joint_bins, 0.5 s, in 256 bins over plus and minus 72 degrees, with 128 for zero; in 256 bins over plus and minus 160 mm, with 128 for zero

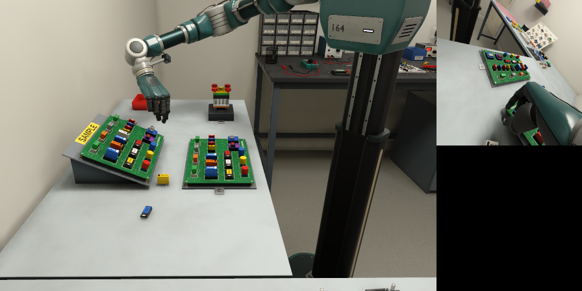R joints -2 72 -9 79 112 -83 -106, 368 -446 74, 2 2 -100, 1 100 2, 4, tips 15 34 124, 16 60 125, 7 44 74, -10 41 65, -22 38 59. Torso joints 826. Base. Camera 876 420 456, -59 -68 -44, -76 65 1

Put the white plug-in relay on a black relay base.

162 114 111 92 106 103 96 9 128 128 128 128 128 128 128 128 128 128 128 128 128 128 128 128 128 128 128
